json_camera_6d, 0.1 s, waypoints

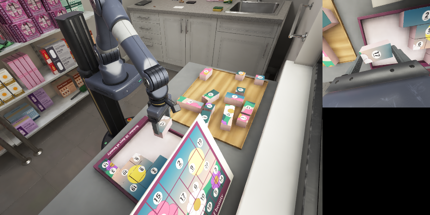R 6 64 710, 11 71 69, -47 65 -60, 86. Base. Camera 653, -10 -71 -69
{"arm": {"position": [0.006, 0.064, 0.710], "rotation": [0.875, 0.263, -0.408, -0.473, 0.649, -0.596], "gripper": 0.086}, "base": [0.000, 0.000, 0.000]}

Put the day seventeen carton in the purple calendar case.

{"arm": {"position": [-0.009, 0.074, 0.701], "rotation": [0.978, 0.049, -0.204, -0.180, 0.697, -0.694], "gripper": 0.077}, "base": [0.000, 0.000, 0.000]}
